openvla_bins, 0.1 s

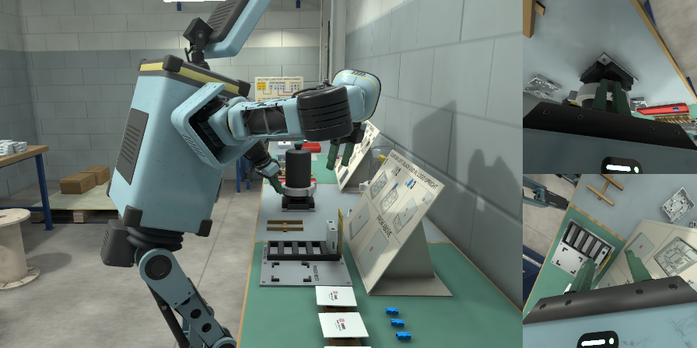R 214 -29 1141, -17 89 41, 73 -17 66, 56. L 66 58 1513, 46 77 44, -47 -20 86, 11. Base. Camera 506, -1 -97 -24

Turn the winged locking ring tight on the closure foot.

128 128 128 128 128 128 130 127 128 129 127 131 129 0 128 128 128
